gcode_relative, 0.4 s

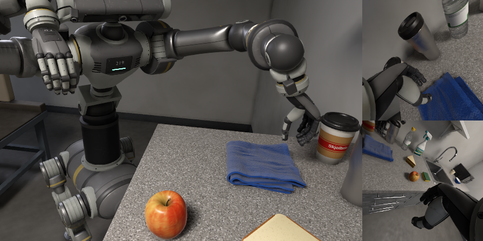R 487 -230 1113, 0 0 -100, 100 0 0, 40, tips 13 13 104, 18 66 105, 3 66 105, -10 66 102, -23 68 92. L 802 174 1006, -14 -14 -98, -64 -74 20, 28, tips 13 -19 104, 18 -59 105, 3 -60 105, -11 -60 102, -23 -62 92. Camera 1056 -369 1300, -70 56 -44, 61 79 4

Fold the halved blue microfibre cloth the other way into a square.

T1 G91 G1 X0.0 Y0.0 Z0.0 A0.0 B0.0 C0.0 S40.4
T2 G91 G1 X17.5 Y-0.2 Z-30.2 A-6.7 B5.2 C-5.7 S27.9
